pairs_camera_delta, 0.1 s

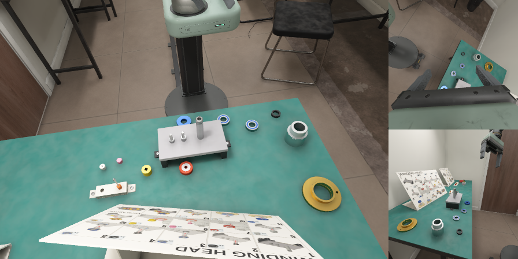R 49 -323 623, 55 51 66, 57 35 -74, 110. Base. Camera 643, -6 -60 -80

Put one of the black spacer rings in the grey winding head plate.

noop
